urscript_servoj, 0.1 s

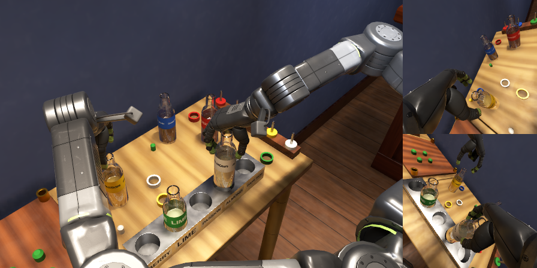R joints 105 3 -86 98 -111 76 -114, 422 153 172, 0 0 -100, 84 54 0, 44, tips 15 17 124, 24 76 126, 6 75 126, -10 42 56, -22 42 51. L joints 107 64 -91 80 101 -65 -12, 564 388 185, 0 0 -100, -89 46 0, 67, tips 15 -6 124, 24 -88 126, 6 -88 126, -10 -40 66, -21 -40 59. Torso joints 263. Base. Camera -27 530 775, 60 -41 -69, -56 -83 0
servoj([1.8408, 0.0544, -1.5029, 1.7100, -1.9410, 1.3320, -1.9859]) # right
rq_move(138) # right
set_thumb([0.015, 0.017, 0.124]) # right
set_index([0.024, 0.076, 0.126]) # right
set_middle([0.006, 0.075, 0.126]) # right
set_ring([-0.010, 0.042, 0.056]) # right
set_little([-0.022, 0.042, 0.051]) # right
servoj([1.8739, 1.1173, -1.5926, 1.3914, 1.7681, -1.1426, -0.2127]) # left
rq_move(77) # left
set_thumb([0.015, -0.006, 0.124]) # left
set_index([0.024, -0.088, 0.126]) # left
set_middle([0.006, -0.088, 0.126]) # left
set_ring([-0.010, -0.040, 0.066]) # left
set_little([-0.021, -0.040, 0.059]) # left
set_torso([0.263])
set_base([0.000, 0.000, 0.0000])

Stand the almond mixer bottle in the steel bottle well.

servoj([1.8391, 0.0537, -1.5041, 1.7080, -1.9428, 1.3304, -1.9867]) # right
rq_move(178) # right
set_thumb([0.017, 0.040, 0.119]) # right
set_index([0.023, 0.063, 0.123]) # right
set_middle([0.006, 0.063, 0.122]) # right
set_little([-0.021, 0.041, 0.052]) # right
servoj([1.8629, 1.1216, -1.5936, 1.3992, 1.7648, -1.1309, -0.2114]) # left
set_thumb([0.015, -0.005, 0.124]) # left
set_index([0.024, -0.088, 0.125]) # left
set_middle([0.006, -0.087, 0.125]) # left
set_base([0.000, 0.000, -0.0002])
